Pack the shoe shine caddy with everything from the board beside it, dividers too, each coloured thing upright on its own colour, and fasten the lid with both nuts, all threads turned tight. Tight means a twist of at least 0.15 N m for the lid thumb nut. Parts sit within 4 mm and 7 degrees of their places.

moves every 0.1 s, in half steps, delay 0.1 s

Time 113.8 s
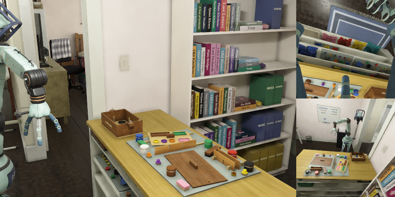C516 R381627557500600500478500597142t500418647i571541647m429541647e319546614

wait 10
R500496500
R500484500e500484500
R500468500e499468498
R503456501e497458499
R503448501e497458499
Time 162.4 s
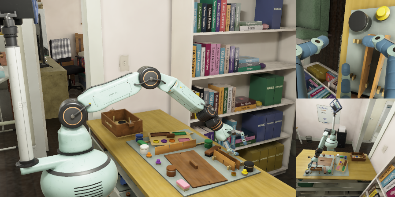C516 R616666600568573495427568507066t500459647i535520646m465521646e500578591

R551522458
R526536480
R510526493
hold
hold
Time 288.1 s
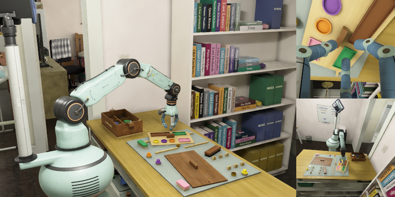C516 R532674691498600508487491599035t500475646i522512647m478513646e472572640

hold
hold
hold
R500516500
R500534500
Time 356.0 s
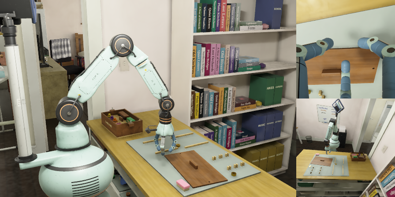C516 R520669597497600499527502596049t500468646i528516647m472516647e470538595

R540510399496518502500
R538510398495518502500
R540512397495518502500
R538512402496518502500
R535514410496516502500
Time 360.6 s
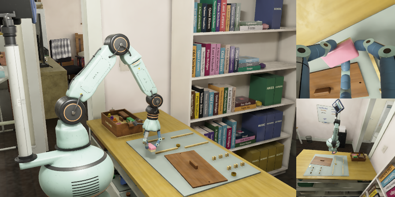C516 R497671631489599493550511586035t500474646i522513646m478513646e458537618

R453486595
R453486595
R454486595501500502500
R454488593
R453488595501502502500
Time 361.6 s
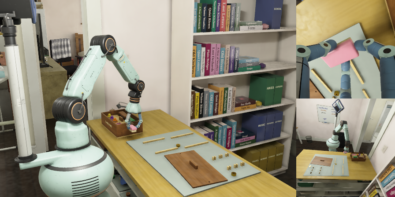C516 R470664683486599492551514585035t500474646i522513646m478513646e440541640

R453488595
R453488595501502502500
R453488595
R454490593501500502500
R454494588501500502500
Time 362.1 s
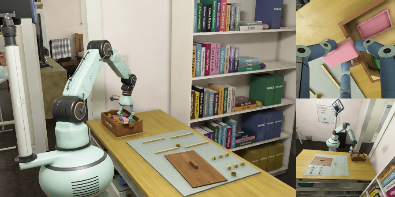C516 R457661709485599492552515584035t500474646i522513646m478513646e433550650

R461510574
R471532557501500502500
R484546533
R495548513
R499530503
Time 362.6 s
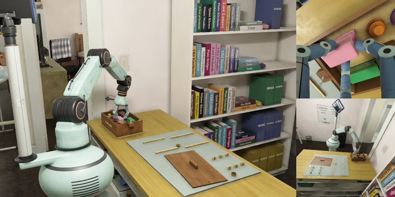C516 R450669722484598491552516584035t500474646i522513646m478513646e432561659

hold
hold
hold
hold
R500502500
R500506500501502502500
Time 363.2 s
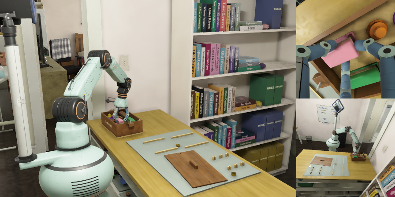C516 R450670722484598492552515584035t500474646i522513646m478513646e432562659

R500508500
R502510499
R500512500
R500510500
hold
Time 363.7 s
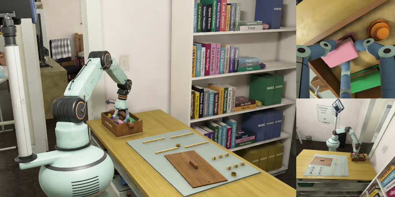C516 R450673722483598493552515584035t500474646i522513646m478513646e433563660

R500502500
hold
hold
Rt500508498i491494497m510493496
Rt500503499i497498499m504498499
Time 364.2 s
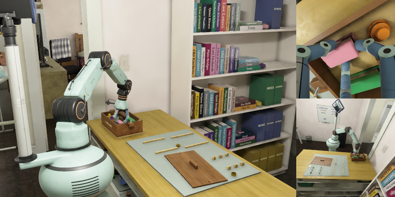C516 R450673722483598493552515584035t500474646i522513646m478513646e433563660

Rt500499500i501501500m499501500
Rt500497500i502502500m497502500
R500500500
hold
hold
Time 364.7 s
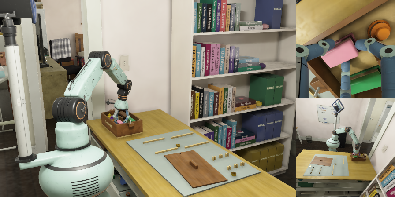C516 R450673722483598493552515584042t500470646i524514646m475515646e433563660

Ri501500500m499500500
Ri502501500
Rm499501500
Rt500499500m499501500
R500496500
R502470499
R506442493
R520428476499504498500t500504499i496497499m504497499
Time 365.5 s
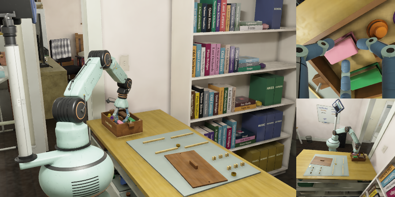C516 R451665721484598493552515584045t500469646i526515646m474515646e432559658

R538434457499506498500t500503500i498499500m502499500
R556458438498510496500t500504499i496497499m504497499
R565488425498512496500t500499501i501501501m499500501
R570504421498512496500t500503499i495497499m505497499
R572510420498512496500t500499501i501501501m499501501
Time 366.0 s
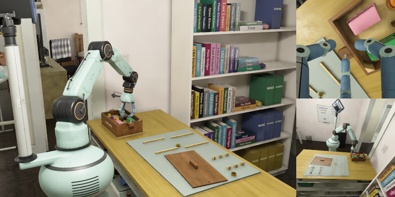C516 R466658704486599494560514579038t500472646i523514646m477513646e437547647

R570512421498512496500
R571512418498514496500
R570512421499514494500
R570512421499512494500
R569512419498512496500
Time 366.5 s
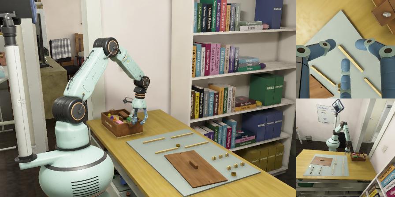C516 R487662680489599495571511570040t500472647i524514647m476514647e446543638

R570512421498514496500
R570512421500512496500
R570512421500512496500
R572510420499514494500
R570512421498514495500
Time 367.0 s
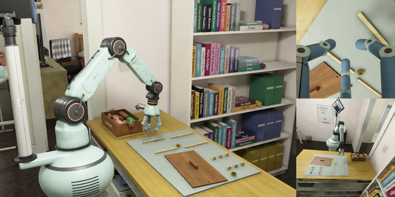C516 R504664661492600497579508561040t500472647i524514647m476514647e457543628

R570512421498512496500
R570512421500512496500
R570512421500512496500
R570510421500512496500
R570510421500514496500
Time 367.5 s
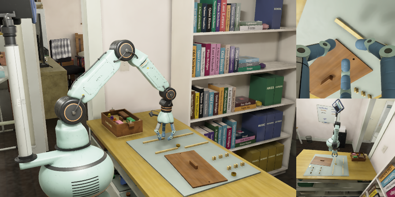C516 R524668639494600498585506552040t500472647i524514647m476514647e468546618

R572512420500514496500
R570512421500512496500
R570512421500512496500
R570512421500514496500
R570512421500512496500
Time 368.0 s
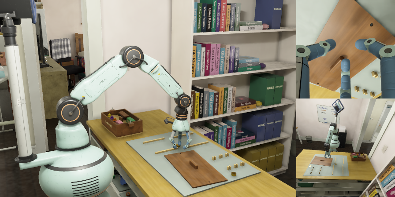C516 R543671617497600499592503540040t500472647i524514647m476514647e480552606

R567512424500512496500
R561516431500512496500
R542528451500508496500
R524536474501504497500
R509526491
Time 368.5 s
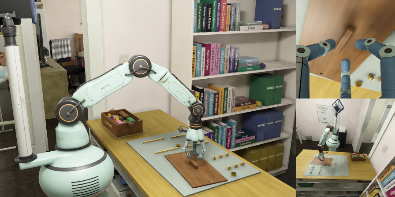C516 R557677601500600501595500532040t500472647i524514647m476514647e488561597

hold
hold
hold
R500516500
R501532502
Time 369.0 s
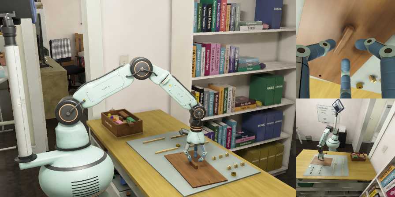C516 R557679601500600500595500532040t500472647i524514647m476514647e489563597

R501538502
R498534501
R500520500
hold
hold
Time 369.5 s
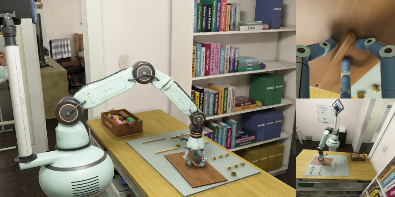C516 R557686601500600500595500532040t500472647i524514647m476514647e491567597

Rt500506500i496497500m505497500
hold
Rt500506500i496497500
Rt500506500i495497500m505497500
Rt500501500i495497500m505497500
Ri495497500m505497500
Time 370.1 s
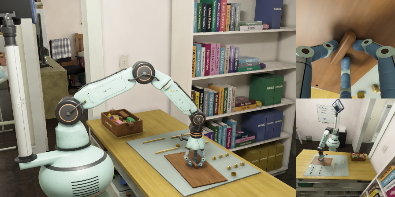C516 R557686601500600500595500532025t500479647i518510647m483510647e491567597

Rt500499499i495497500m505497500
Ri495497500m505497500
Ri495497500m505497500
Ri499500499m506497499
Ri500500499m506496499
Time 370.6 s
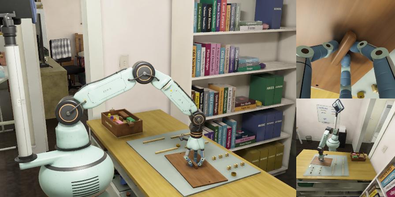C516 R557686601500600500595500532018t500477647i513508647m488507648e491567597

Rm506496499
Rm506496499
Rm506495499
Rt500510496i488493494m513491491
Rt500520490i477486484m524485480
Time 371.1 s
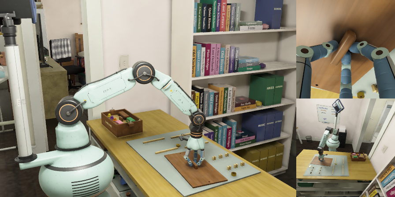C516 R557686601500600500595500532016t500477647i513508646m492506648e491567597

Rt500527485i471483476m530481470
Ri476485480m527481474
Ri475485479
Rm525482476
Rm525481476
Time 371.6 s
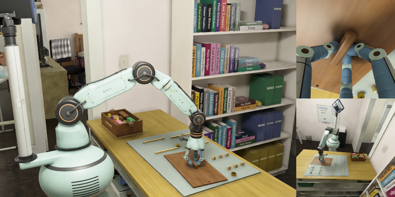C516 R557686601500600500595500532008t500479645i507505643m496505645e491567597

hold
hold
hold
R500496500
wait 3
R498470501
R496440506
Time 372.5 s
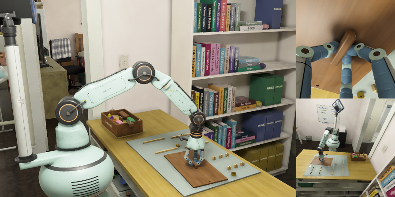C516 R557684601500600500595500532008t500479645i507505643m496505645e490566597

R485420520
R471420537
R456440559500498500500
R446460575t500526486i476485480m524480477
R439476584498498501500
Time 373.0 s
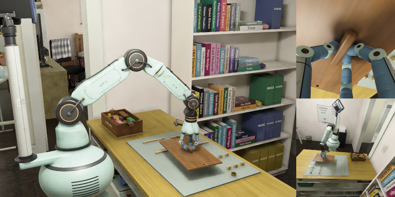C516 R546666616501600500594499533008t500479645i507505643m496505645e480551603

R437482585499496503500
R439486584
R437486585501498502500
R437486585
R437484585500498500500
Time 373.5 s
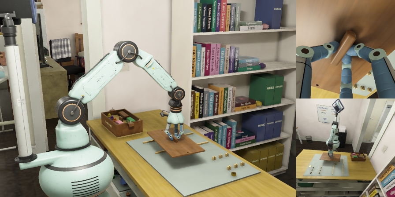C516 R531663637500600500594500535008t500479645i507505643m496505645e468544615

R437484585501496502500
R437484585
R437486585501498502500
R437486585500498500500
R439486584
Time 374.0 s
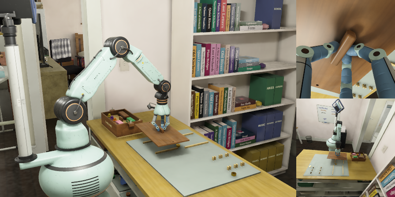C516 R514660660500600500593500537008t500479645i507505643m496505645e457541626

R438486587501498502500
R437484585503496501500
R438486582t500526485m523480477
R439486584501498502500
R439486584501498502500
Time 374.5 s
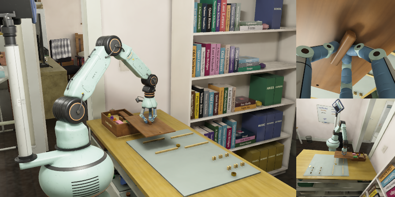C516 R495655686500600500592500540007t500479645i507505643m496505645e447541635

R438486587501496502500
R439486584
R437486585500498500500
R439486584500498500500
R439486584
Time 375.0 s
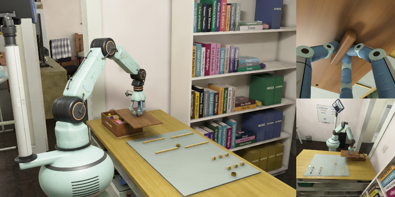C516 R480652707500600499591501542007t500479645i507505643m496505645e439546645

R439484584503498501500m522479478
R438486587503496501500
R438486587
R437488585501498502500
R438490582501498502500
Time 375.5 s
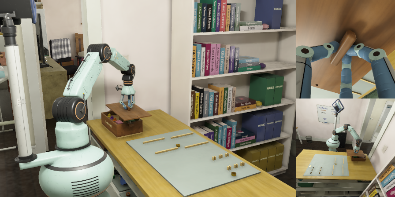C516 R463649730499600500590501544007t500479645i506505643m496505645e432555655

R449510568500498500500
R464532551
R480544529
R492544512
R498528501
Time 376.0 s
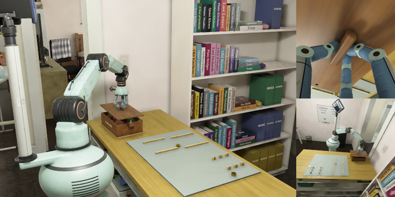C516 R454658742499600500590501544007t500479645i506505643m496505645e429568663

hold
hold
hold
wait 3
R500500500t500525487m527482474
hold
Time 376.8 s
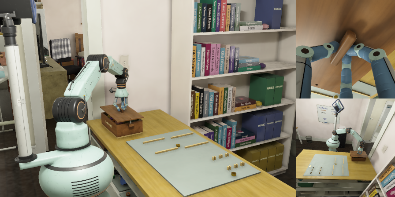C516 R454658742499600500590501545007t500479645i506505643m496505645e429568663

hold
hold
R500500500500498500500
R500502500498496501500
R500504500497496499500
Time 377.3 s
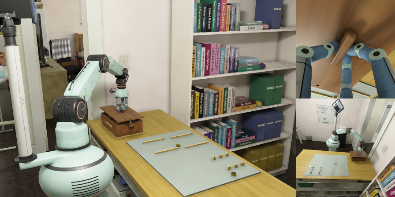C516 R454659742499600499589501546007t500479646i507505643m496505645e429569664

R501506502
R500508500
R500510500
R500498500
hold
